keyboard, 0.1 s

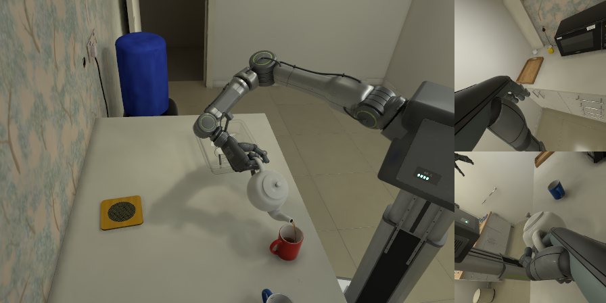R 186 778 974, 90 31 30, 16 40 -90, 0, tips 41 77 121, 24 50 76, 6 49 78, -11 42 64, -26 45 65. L 816 461 256, 0 100 0, 60 0 80, 114, tips 18 13 147, 25 -124 148, 5 -124 149, -15 -125 145, -33 -123 122. Camera 994, 4 61 79, 100 -6 0

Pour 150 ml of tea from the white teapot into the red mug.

-
